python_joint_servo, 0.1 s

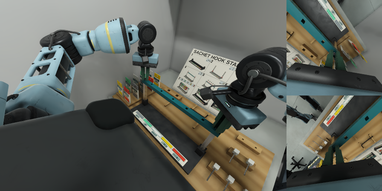R joints 118 0 -87 82 -82 94 -65, 445 74 1074, 0 -1 -100, 55 84 0, 9. L joints 131 73 -104 101 98 -96 64, 445 444 1074, 0 0 -100, -59 81 0, 9. Torso joints 464. Base. Head 51 41. Camera 129 65 1390, 47 58 -66, 78 -63 0
right.servo_j([2.060, 0.004, -1.525, 1.422, -1.425, 1.645, -1.133])
right.gripper.move(0.009)
left.servo_j([2.295, 1.270, -1.812, 1.768, 1.706, -1.680, 1.123])
left.gripper.move(0.009)
torso.move(0.464)
base.move(0.000, 0.000, 0.000)
head.move(0.895, 0.724)

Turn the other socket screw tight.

right.servo_j([2.073, 0.007, -1.542, 1.426, -1.411, 1.627, -0.667])
right.gripper.move(0.000)
left.servo_j([2.299, 1.270, -1.817, 1.768, 1.707, -1.677, 0.655])
left.gripper.move(0.000)
head.move(0.894, 0.724)
